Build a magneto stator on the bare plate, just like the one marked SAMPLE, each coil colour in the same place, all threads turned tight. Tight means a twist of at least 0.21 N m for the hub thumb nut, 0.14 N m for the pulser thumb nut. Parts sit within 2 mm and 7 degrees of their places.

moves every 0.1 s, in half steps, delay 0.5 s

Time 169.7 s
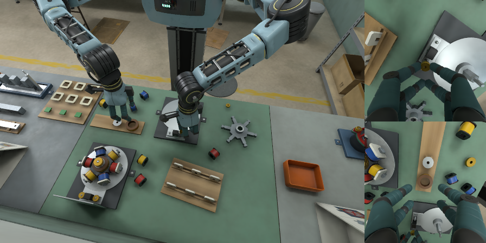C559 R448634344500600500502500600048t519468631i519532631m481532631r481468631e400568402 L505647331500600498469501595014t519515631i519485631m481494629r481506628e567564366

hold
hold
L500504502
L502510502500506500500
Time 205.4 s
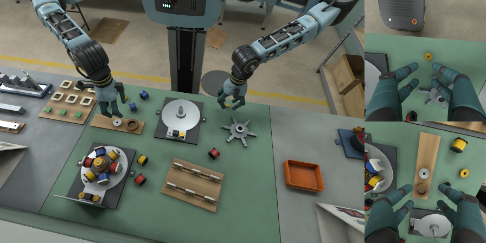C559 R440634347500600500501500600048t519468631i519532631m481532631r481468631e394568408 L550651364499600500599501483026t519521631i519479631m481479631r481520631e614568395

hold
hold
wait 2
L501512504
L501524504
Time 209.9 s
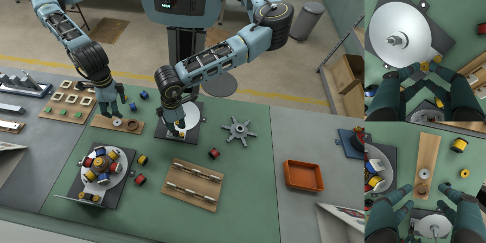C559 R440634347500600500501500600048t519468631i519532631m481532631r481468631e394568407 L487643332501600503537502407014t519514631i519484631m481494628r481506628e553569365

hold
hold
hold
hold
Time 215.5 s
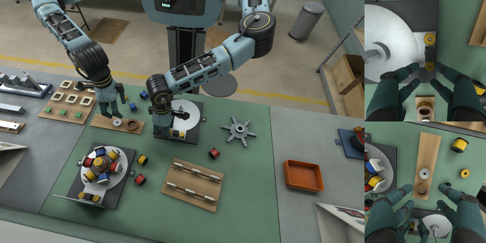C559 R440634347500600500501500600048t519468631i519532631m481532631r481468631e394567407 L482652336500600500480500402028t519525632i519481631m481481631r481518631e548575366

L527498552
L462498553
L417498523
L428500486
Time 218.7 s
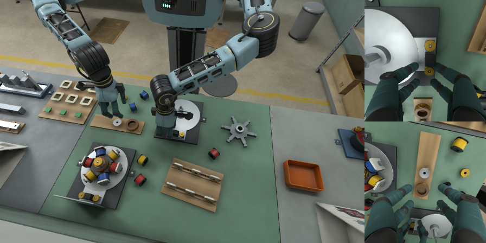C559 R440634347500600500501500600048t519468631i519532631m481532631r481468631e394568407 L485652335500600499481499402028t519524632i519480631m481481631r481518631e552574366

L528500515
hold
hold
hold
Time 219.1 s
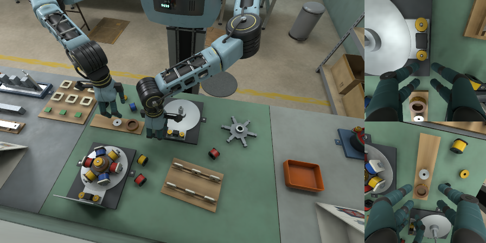C559 R439634347500600500501500600048t519468631i519532631m481532631r481468631e394568408 L481652331500600500481500402022t519519631i519480631m481481631r481518631e547576366

hold
hold
hold
L493498526
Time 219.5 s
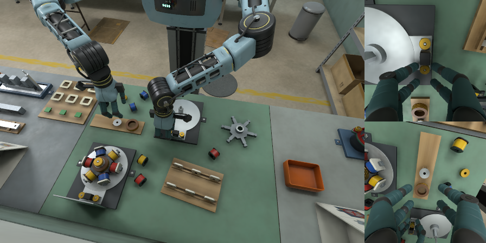C559 R440634347500600500501500600048t519468631i519532631m481532631r481468631e394567407 L485652332500600500481500402022t519519631i519481631m481481631r481518631e551575366

L480498543500498500500
L451498530
L431498502
L463498467t500492498
L515498446t500498499
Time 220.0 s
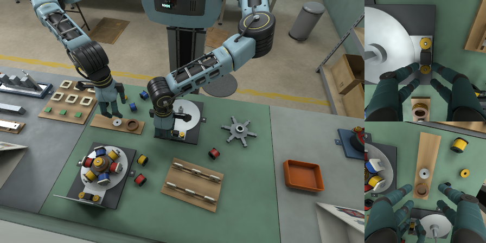C559 R440634347500600500501500600048t519468631i519532631m481532631r481468631e394567407 L485652333500600500481500402021t519519631i519481631m481481631r481518631e551574366

L570500463e547496490
L588500500e583482487
R504498501 L553500540i500501500
L494500558i500507499
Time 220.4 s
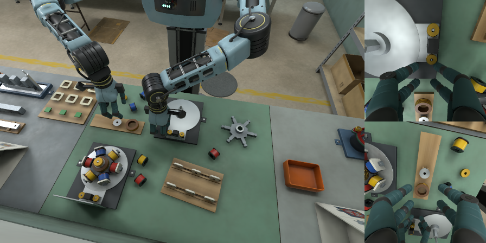C559 R440634347500600500501500600048t519468631i519532631m481532631r481468631e394567407 L477652335500600500481500402022t519520632i519481631m481481631r481518631e543576367

L435500540
L413500506i500501500
L451498469t499492499
L514498448
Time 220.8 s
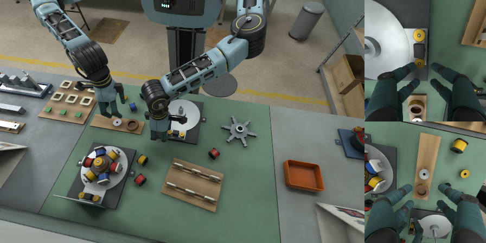C559 R440634347500600500501500600048t519468631i519532631m481532631r481468631e394567407 L486652331500600500482500402025t519519631i519477632m481481631r481518631e552574365

L570498465t500499500
L590500502t500501500e583484485
L551500541
L492498559i500507498
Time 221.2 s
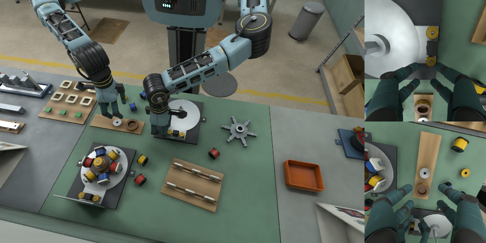C559 R440634347500600500501500600048t519468631i519532631m481532631r481468631e394567407 L477652335500600500482500402023t519520631i519481631m481481631r481518631e543576367

L435498540i500503499
L413498506i500501500
L451498469t500492498
L512498449
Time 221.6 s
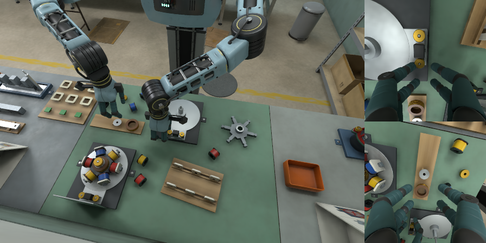C559 R440634347500600500501500600048t519468631i519532631m481532631r481468631e394567407 L486652331500600500482500402025t518519631i519477632m481481631r481518631e553575365

L569500467t500499500e545494491
L588500502
L551500541
L494500558i500507498
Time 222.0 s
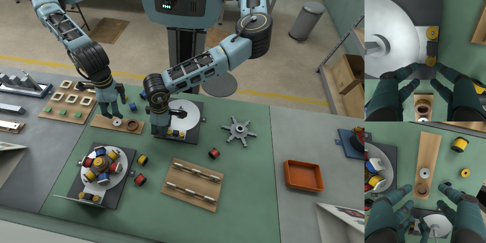C559 R440634347500600500501500600048t519468631i519532631m481532631r481468631e394567407 L479652336500600500482500402024t519522632i519481631m481481631r481518631e547575366

L435498540i500503499
L411498506i500501500
L451498469t500492498
L512498449t500497499
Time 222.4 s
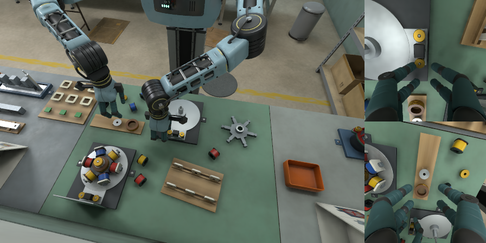C559 R440634347500600500501500600048t519468631i519532631m481532631r481468631e394567407 L486652331500600500482500402025t519519631i519477632m481481631r481518631e553574365

L568498466e545494491
L588500502e583482487
L551500541
L494500558i500507498
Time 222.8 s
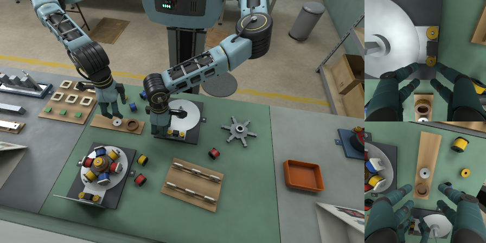C559 R440634347500600500501500600048t519468631i519532631m481532631r481468631e394567407 L478652335500600500482500402023t519520631i519481631m481481631r481518631e543576367

L435500540i500503499
L412498508
L449498472
L512498449
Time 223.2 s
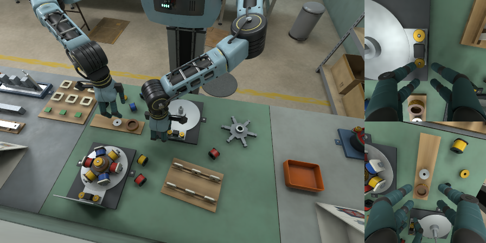C559 R440634347500600500501500600048t519468631i519532631m481532631r481468631e394567407 L486652331500600500482500402025t519519631i519477632m481481631r481518631e553574365

L568498466e545492491
L590500502e585484487
L551500541e559484490
L494500558e510494498
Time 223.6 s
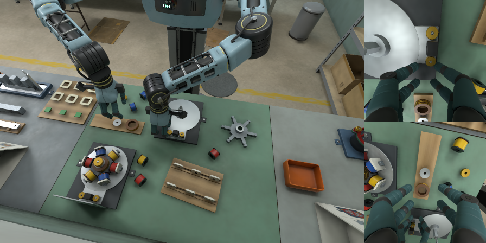C559 R440634347500600500501500600048t519468631i519532631m481532631r481468631e394567407 L478652335500600500482500402023t519520631i519481631m481481631r481518631e543576367

L435498540e444506507
L414498508i500501500
L456498474t499492499
L519498455
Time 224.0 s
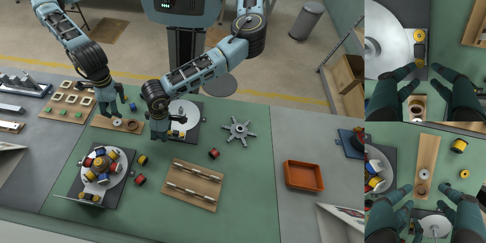C559 R439634347500600500501500600048t519468631i519532631m481532631r481468631e394567407 L484652331500600500482500402027t519519631i519475632m481481631r481518631e549575366

L556500472t500499500
L555500501t500501500
L536500515
L517498513
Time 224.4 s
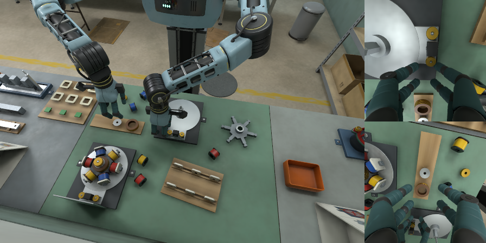C559 R440634347500600500501500600048t519468631i519532631m481532631r481468631e394567407 L478652335500600500482500402023t519520631i519481631m481481631r481518631e543576367

hold
hold
hold
hold
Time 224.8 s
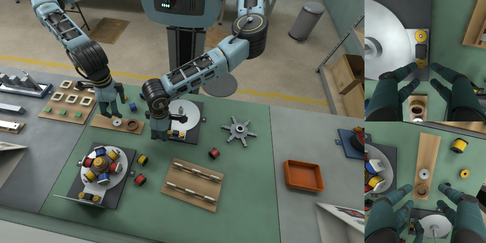C559 R440634347500600500501500600048t519468631i519532631m481532631r481468631e394567407 L484652332500600500482500402024t518519631i519478632m481481631r481518631e550576366

L493500526
L480500543500502500500e490496500
L449500531e456504507
L431500502e421512514
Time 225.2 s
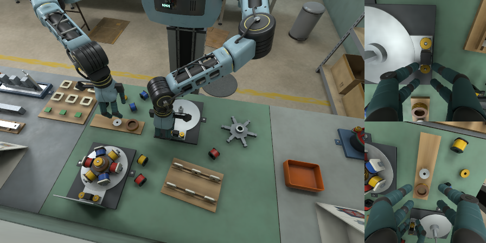C559 R440634347500600500501500600048t519468631i519532631m481532631r481468631e394567407 L485652333500600500482500402022t518519631i519481631m481481631r481518631e551575366

L463500467t500492498e437514513
L517500445t500497499
L570500463t500499500
L588500500t500501500
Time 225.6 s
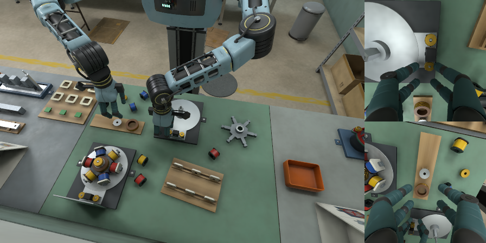C559 R440634347500600500501500600048t519468631i519532631m481532631r481468631e394567407 L482652336500600500481500402028t519525632i519481631m481481631r481518631e550575366

L551498541
L492498559i500507498
L435498540i500502499
L413500506t500497500
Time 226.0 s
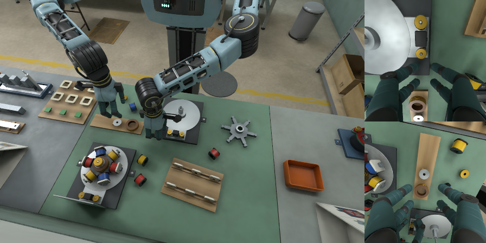C559 R439634347500600500501500600048t519468631i519532631m481532631r481468631e394567407 L480653330500600501481501402022t518518631i519479632m481481631r481518631e545576367

L453500469t500492499e431512514
L513498446e480504504
L570498465t500499500e547492490
L588498502e585484487
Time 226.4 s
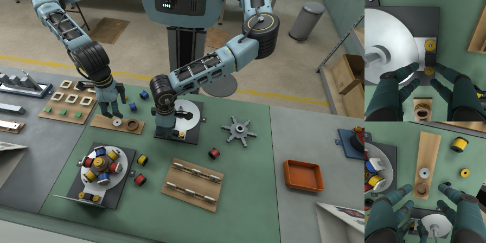C559 R440634347500600500501500600048t519468631i519532631m481532631r481468631e394567407 L485652335500600499481499402027t519525632i519481631m481481631r481518631e553575366

L551498541t500501500
L492498559i500507499
L435500540i500503500
L413500506i500501500
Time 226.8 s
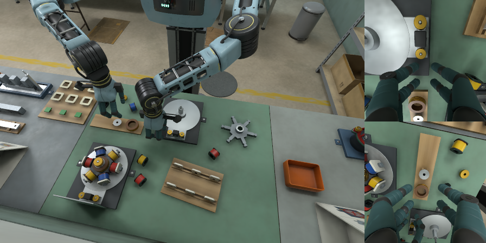C559 R439634347500600499501501600048t519468631i519532631m481532631r481468631e394567407 L479653331500600500481500402021t519518631i519481631m481481631r481518631e543577367

L451500469t499492498
L512498449
L568498466t500499500
L590498502e583484485
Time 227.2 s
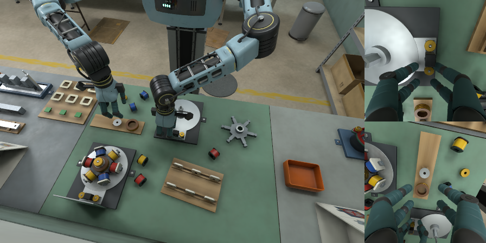C559 R440634347500600500501500600048t519468631i519532631m481532631r481468631e394567407 L484652336500600500481499402029t519526632i519481631m481481631r481518631e550575366

L551498541
L494498558i500506498
L435500540i500502499
L414500508i500501500
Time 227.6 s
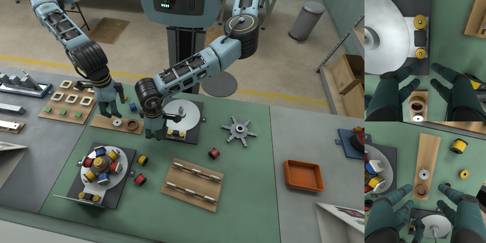C559 R439634347500600500501500600048t519468631i519532631m481532631r481468631e394567407 L480652330500600501481501402022t518519631i519480631m481481631r481518631e545577367

L456498474t499492498
L519498455500498500500
L555500470500486502500t500499500e535498493
L554504495500468502500e545492493
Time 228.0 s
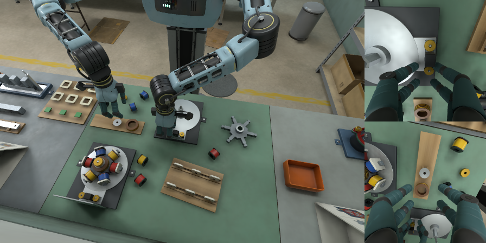C559 R440634347500600500501500600048t519468631i519532631m481532631r481468631e394567407 L484652336500600499481499402029t519526633i519481631m481481631r481518631e551575366

L530504506498442500500e524492495
L507500503500424500500t500495500i500502499m500505500r500495500
L496500499500436498500
Lt500495500r500495500
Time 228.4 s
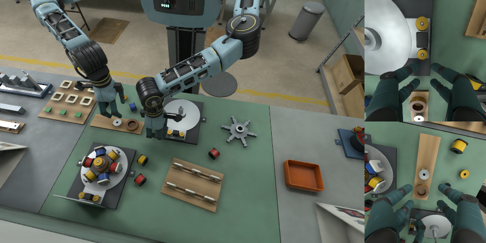C559 R439634347500600499501500600048t519468631i519532631m481532631r481468631e394567407 L481653331500600501483501402022t518519631i519480631m481481631r481518631e546577367

Lt500500499m500505500r500495500
Lt500500499m500505500r500495500
Lt500495499i500505499m500503499r500497499
Lt500488496i500515495m500512494r500487494
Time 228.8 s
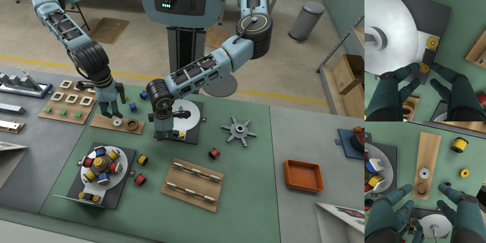C559 R440634347500600500501500600048t519468631i519532631m481532631r481468631e394567407 L484653331500600500518500402019t519516631i519480631m481484631r481515631e549576366

Lt500480492i500526488m500522487r500477487
Lt500476488i500531483m500527482r500473482
Li500530483m500524484r500476484
L501498506500506500500i500530483m500524484r500476484
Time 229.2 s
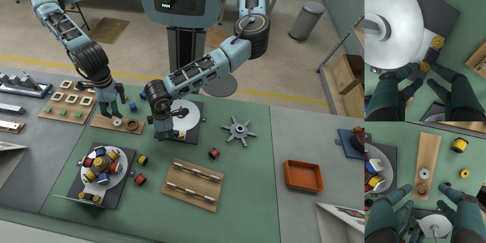C559 R440634347500600500501500600048t519468631i519532631m481532631r481468631e394567407 L484653331500600500524500403020t519516631i519480631m481489631r481511631e548576366

L500498512500540500500t500477488
L502498518500580500500
L502498522500610502500e508498498
L505498524500616502500
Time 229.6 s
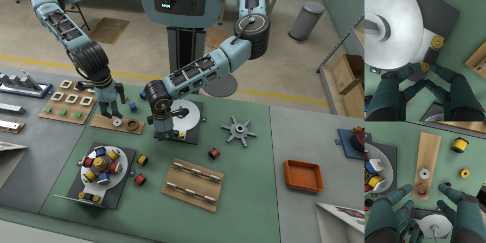C559 R440634347500600500501500600048t519468631i519532631m481532631r481468631e394567407 L484653331500600500523500403013t519513631i519485630m481494628r481505628e548576366

L506498519500586500500
L505498513500550500500
L504498507
hold
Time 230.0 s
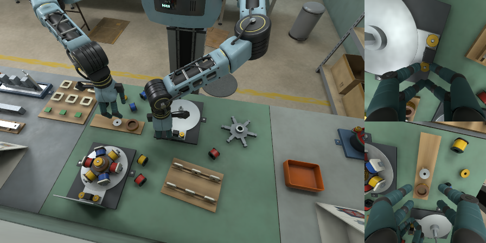C559 R440634347500600500501500600048t519468631i519532631m481532631r481468631e394567407 L483653332500600500489500401012t519513631i519485630m481494628r481504628e549576366

hold
hold
Lt499488495i500516493m500513493r500487493
Lt500501500i500501500m500499500r500499500
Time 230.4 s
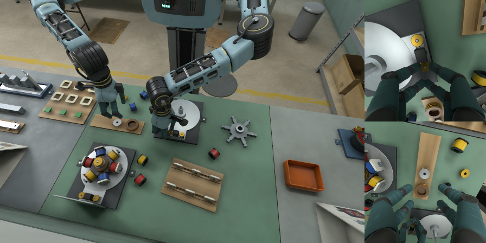C559 R440634347500600500501500600048t519468631i519532631m481532631r481468631e394567408 L484653334500600500454500411012t519513631i519485630m481494628r481504628e550576366

Lt500502500i500498500m500498500r500502500
Lt500503500i500496500m500496500r500504500
Lt500505500i500493500m500492501r500510501
Lt499505500i500494501m500490502r500511502
Lt499503500i500499501m500491502r500510502
Li500501501m500494502r500507502
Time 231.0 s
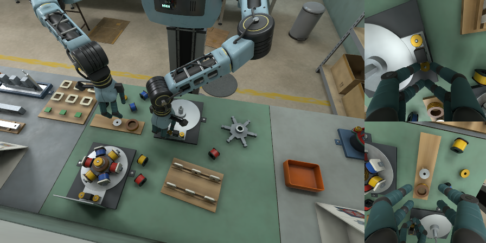C559 R440634347500600500501500600048t519468631i519532631m481532631r481468631e394567407 L484653334500600500453500412016t520516631i519484630m481492628r481506629e551576366

L502498498500478500500m500496501
L500498492500440500500
L499498486500402500500r500502500e488502502
L499498484500382500500e486500503
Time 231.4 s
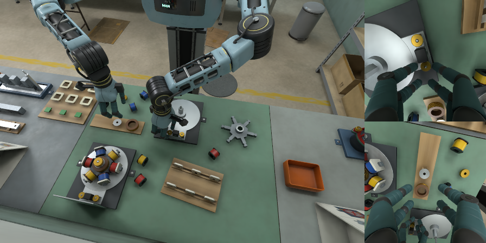C559 R440634347500600500501500600048t519468631i519532631m481532631r481468631e394567407 L484653335500600500453500412027t519521631i519478631m481483630r481516630e551576366

L499498486500396500500
L500498492500434500500
L502500498
hold
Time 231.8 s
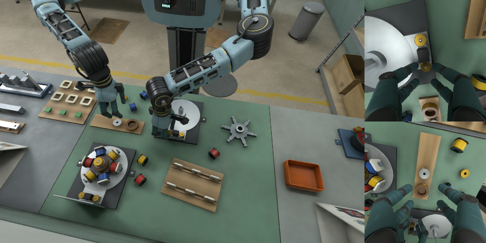C559 R440634347500600500501500600048t519468631i519532631m481532631r481468631e394567407 L484653333500600500477500403026t519521631i519479631m481480631r481520631e550576366

hold
hold
hold
Lt500495500i500505500m500504500r500495500
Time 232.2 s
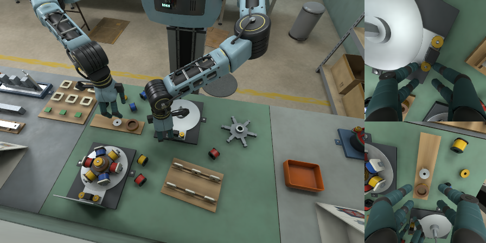C559 R440634347500600500501500600048t519468631i519532631m481532631r481468631e394567407 L484653331500600500523500403026t519521631i519479631m481480631r481521631e549576366

hold
L502498502498498500500t500495500i500505500m500504500r500495500
Lt500495500i500505500m500504500r500495500
Lt500500499i500505500m500504500r500495500
L500498502500500500500t500501500i500501500m500504500r500495500
Li500500499m500504500r500496500
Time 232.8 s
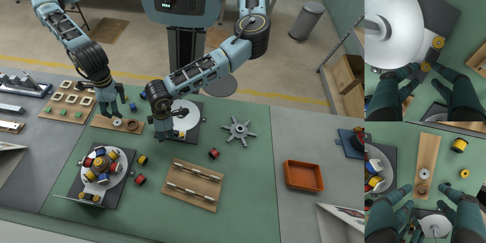C559 R440634347500600500501500600048t519468631i519532631m481532631r481468631e394567407 L484653331500600500523500403019t519518631i519483631m481482631r481518631e549576366

Lt500496499i500508497m500505498r500495498
Lt500487495i500521491m500516492r500483492
L502498502t500479490i500532482m500526484r500473483
L502498502500506500500t500478489i500535479m500526483r500474482
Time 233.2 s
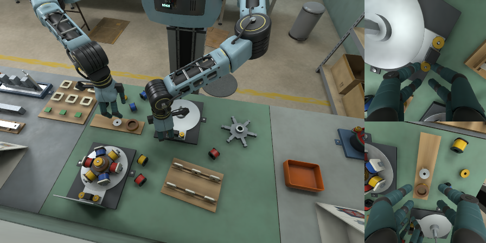C559 R440634347500600500501500600048t519468631i519532631m481532631r481468631e394567407 L484653331500600500524500403017t519518631i519484632m481486631r481513631e549576366

L502498508500540500500t500478489
L501498514500580500500r500476484
L504498520498610500500t500479490e508496498
L506498521498618500500m500524485
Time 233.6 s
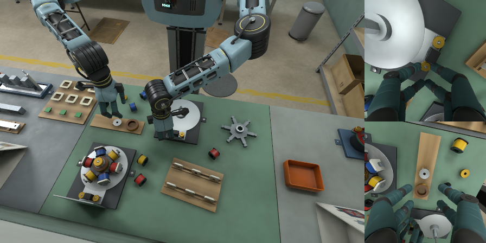C559 R440634347500600500501500600048t519468631i519532631m481532631r481468631e394567407 L483653331500600500524500403013t519516631i519486631m481493628r481505628e549576366

L507498515500588500500
L508498509
hold
hold
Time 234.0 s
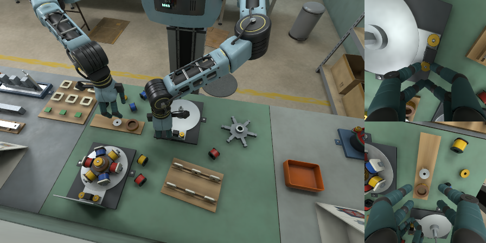C559 R440634347500600500501500600048t519468631i519532631m481532631r481468631e394567407 L483653333500600500490500401013t519515630i519486631m481494628r481504628e549576366

hold
hold
Lt500491496i500517492m500513493r500487493
Lt500501500i500499500m500500499r500499500
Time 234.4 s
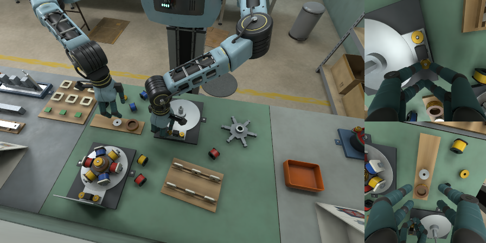C559 R439634347500600500501500600048t519468631i519532631m481532631r481468631e394567407 L483653335500600500453500412011t519514630i519488631m481494628r481504628e550576366

Lt500503500i500497500m500498500r500502500
Lt501504500i500496500m500496500r500504500
Lt501506500i500494499m500492501r500510501
Lt501506501i500494499m500491502r500511502
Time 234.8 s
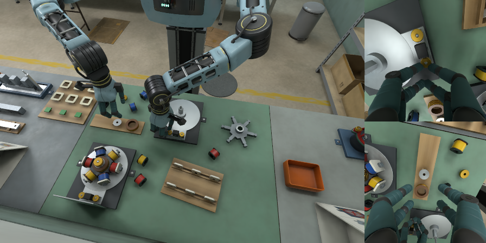C559 R439634347500600500501500600048t519468631i519532631m481532631r481468631e394567407 L482653335499600501452500412007t518513629i519489631m481494628r481504628e550576366

Lm500491502r500510502
Lt500500501i500498500r500507501
L500498500498484500500m500496501
L501498494500452500500m500497501
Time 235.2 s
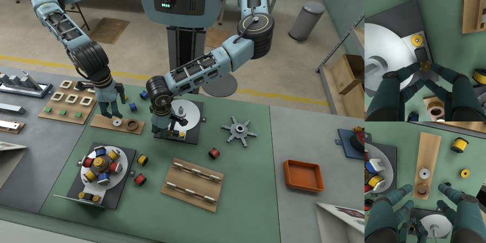C559 R440634347500600500501500600048t519468631i519532631m481532631r481468631e394567407 L484653334500600500453500412018t518518630i519483631m481491628r481508629e551576366

L500500490500424500500r500502500
L500500488500408500500e484500501
L498498490500420500500
L499498494500448500500
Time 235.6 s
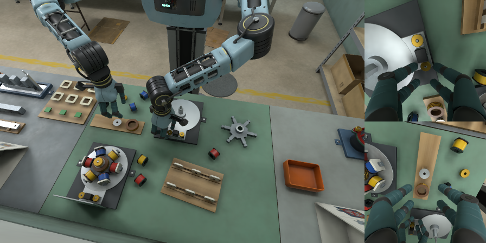C559 R440634347500600500501500600048t519468631i519532631m481532631r481468631e394567407 L484653334500600500455500411026t518521631i519479631m481481630r481519631e551576366

L502498498
hold
hold
hold
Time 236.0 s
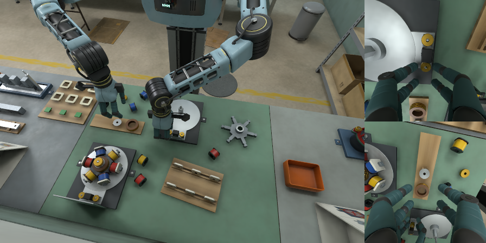C559 R440634347500600500501500600048t519468631i519532631m481532631r481468631e394567407 L484653332500600500498500400026t518521631i519479631m481479631r481521631e549576366

hold
L502500502498502500500t500495500i500504500m500505500r500496500
hold
Lt500495500i500504500m500505500
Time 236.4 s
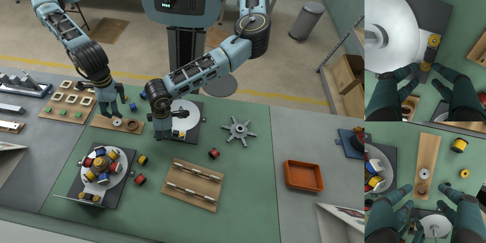C559 R440634347500600500501500600048t519468631i519532631m481532631r481468631e394567407 L483653332500600500508500400026t518521631i519479631m481479631r481521631e549576366

Lt500495500i500504500m500505500r500496500
Lt501500500i500504500m500505500
Li500499500m500505500r500496500
Lt500501499i500499500m500504500r500496500
Lr500496501
Lr500496501
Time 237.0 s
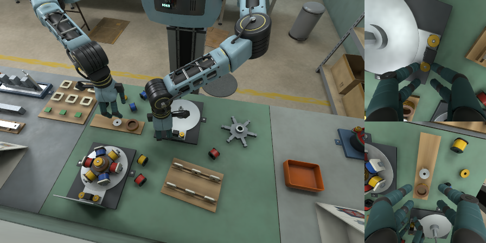C559 R440634347500600500501500600048t519468631i519532631m481532631r481468631e394567407 L484653332500600500508500400017t518516631i519482631m481484631r481517631e549576366

Lt500495499i500508498m500507498r500495498
Lt500486495i500521491m500519490r500483491
Lt500479490i500531483m500528481r500473482
L503498504500502500500t500478489i500532481m500526481r500474482
